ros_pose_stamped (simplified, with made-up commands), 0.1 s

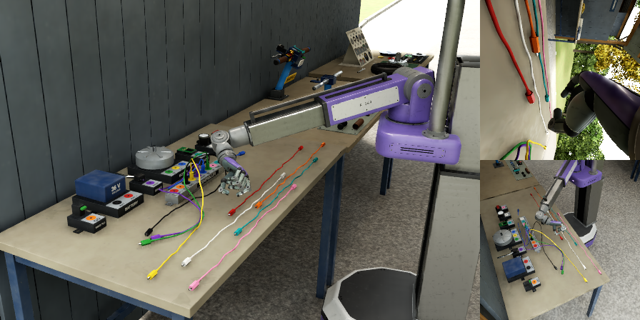R 582 513 70, 9 81 -58, -98 16 7, 11, tips 17 27 104, 18 69 105, 6 36 87, -9 32 79, -18 32 71. Base. Camera 110 1986 805, 27 -89 -37, -96 -29 1
pose: {position: {x: 0.5824, y: 0.5134, z: 0.0698}, orientation: {x: -0.565, y: 0.688, z: 0.320, w: 0.325}}
gripper: {position: 0.0106}
thumb: {thumb_x: 0.0172, thumb_y: 0.0268, thumb_z: 0.1041}
index: {index_x: 0.0175, index_y: 0.0689, index_z: 0.1052}
middle: {middle_x: 0.0063, middle_y: 0.0360, middle_z: 0.0867}
ring: {ring_x: -0.0090, ring_y: 0.0319, ring_z: 0.0791}
little: {little_x: -0.0180, little_y: 0.0322, little_z: 0.0705}
base: {forward: 0.0000, left: 0.0000, turn_left: 0.000}

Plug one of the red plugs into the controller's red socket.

pose: {position: {x: 0.5825, y: 0.5135, z: 0.0645}, orientation: {x: -0.565, y: 0.688, z: 0.320, w: 0.325}}
gripper: {position: 0.0072}
thumb: {thumb_x: 0.0172, thumb_y: 0.0298, thumb_z: 0.1041}
index: {index_x: 0.0175, index_y: 0.0649, index_z: 0.1052}
middle: {middle_x: 0.0063, middle_y: 0.0364, middle_z: 0.0872}
ring: {ring_x: -0.0090, ring_y: 0.0314, ring_z: 0.0789}
little: {little_x: -0.0177, little_y: 0.0324, little_z: 0.0710}
base: {forward: -0.0001, left: 0.0000, turn_left: 0.000}
